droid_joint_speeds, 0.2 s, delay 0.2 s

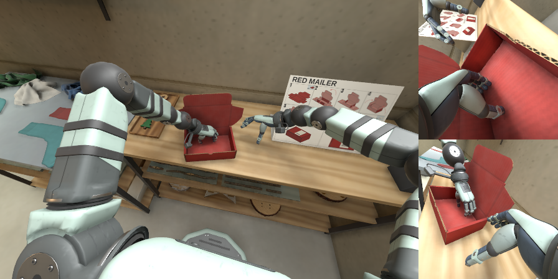R joints 105 31 58 81 17 -30 -60, 560 -47 896, -26 35 -90, 66 74 9, 81, tips 13 -11 103, 17 85 105, 3 87 106, -10 87 103. L joints 118 15 9 94 -19 -5 -71, 549 136 795, 12 4 -99, -47 88 -2, 51, tips 12 -7 105, 18 -71 106, 3 -71 105, -11 -71 102. Torso joints 668. Base. Head 14 53. Camera 123 18 1393, 58 15 -80, 25 -97 0

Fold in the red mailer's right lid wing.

[-0.20, -0.03, 0.16, -0.36, -0.07, -0.17, 0.32, 0.18, 0.000, 0.031, 0.001, -0.001, -0.034, -0.002, 0.000, -0.033, -0.002, 0.000, -0.032, 0.003, 0.35, -0.02, 0.00, 0.52, 0.24, 0.36, 0.31, 0.44, 0.001, -0.005, -0.001, 0.000, 0.000, 0.000, 0.000, 0.000, 0.000, 0.000, 0.000, 0.000, 0.001, 0.000, 0.000, 0.00, 0.00, 0.00]
